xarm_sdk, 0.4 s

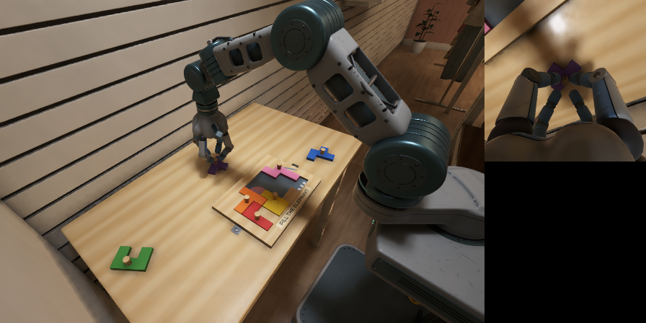R 653 164 815, 0 0 -100, 94 33 0, 30, tips 0 -24 157, 24 0 157, 0 24 157, -24 0 157. Camera 176 522 1302, 52 -53 -67, -74 -68 -3
arm.set_servo_cartesian([652.8, 164.2, 814.6, 179.9, -0.1, 109.2])
arm.set_gripper_position(157)
arm.move_thumb(0.0, -24.4, 157.4)
arm.move_index(23.8, 0.0, 157.1)
arm.move_middle(0.0, 24.3, 157.3)
arm.move_ring(-24.0, 0.0, 156.9)

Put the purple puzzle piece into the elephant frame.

arm.set_servo_cartesian([652.9, 164.4, 798.5, 179.8, -0.1, 109.3])
arm.set_gripper_position(158)
arm.move_thumb(0.0, -24.5, 157.4)
arm.move_index(24.2, 0.0, 157.3)
arm.move_middle(0.0, 24.4, 157.3)
arm.move_ring(-23.7, 0.0, 156.8)
